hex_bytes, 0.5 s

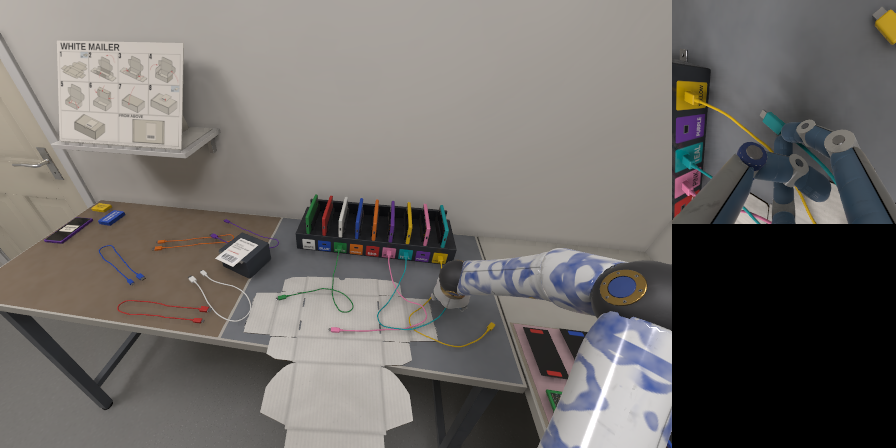R 325 677 564, 28 83 49, -41 56 -72, 13, tips 0 28 101, 6 3 144, -7 4 144. Base. Camera 720, 0 60 80, 100 0 0

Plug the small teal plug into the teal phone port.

7BD67C66F8579456D2FFF800800800800800800800800800800800800
